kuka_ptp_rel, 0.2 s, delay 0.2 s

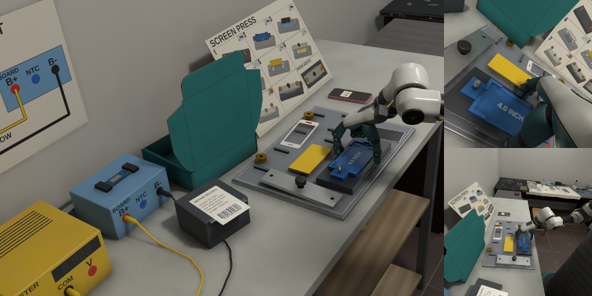R joints -15 20 114 3 -64 32, 373 -339 46, 2 3 -100, 94 -34 1, 81, tips 15 -3 124, 24 94 125, 6 92 125, -10 41 61, -22 40 56. Torso joints 444. Base. Camera 280 760 771, 31 -79 -53, -95 -29 -12

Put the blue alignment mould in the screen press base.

PTP_REL {A1 -0.14, A2 1.00, A3 2.58, A4 0.33, A5 -2.41, A6 0.67}
GRIP(83.9)
SET_middle({middle_x -0.1, middle_y -1.8, middle_z -0.1})
SET_ring({ring_x 0.0, ring_y 0.2, ring_z 1.1})
SET_little({little_x -0.5, little_y 0.1, little_z 1.0})
